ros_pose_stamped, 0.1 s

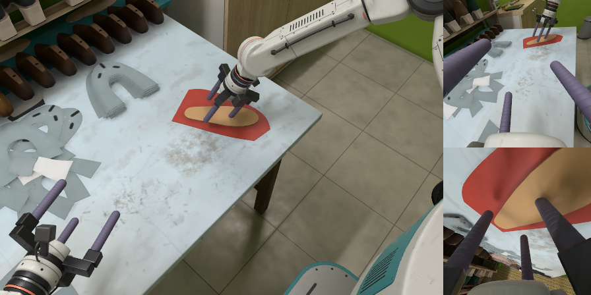R 706 -147 776, 34 26 -91, -72 -55 -42, 84. L 622 322 952, 46 -85 -25, -88 -48 2, 116. Camera 230 368 1600, 37 -43 -82, -74 -68 2
right_pose: {position: {x: 0.7057, y: -0.1473, z: 0.7762}, orientation: {x: -0.875, y: 0.432, z: -0.098, w: 0.194}}
right_gripper: {position: 0.0837}
left_pose: {position: {x: 0.6215, y: 0.3223, z: 0.9522}, orientation: {x: 0.682, y: -0.399, z: 0.524, w: 0.318}}
left_gripper: {position: 0.1160}

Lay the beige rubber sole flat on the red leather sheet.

right_pose: {position: {x: 0.7058, y: -0.1473, z: 0.7765}, orientation: {x: -0.875, y: 0.432, z: -0.097, w: 0.194}}
right_gripper: {position: 0.0938}
left_pose: {position: {x: 0.6215, y: 0.3226, z: 0.9521}, orientation: {x: 0.682, y: -0.399, z: 0.524, w: 0.318}}
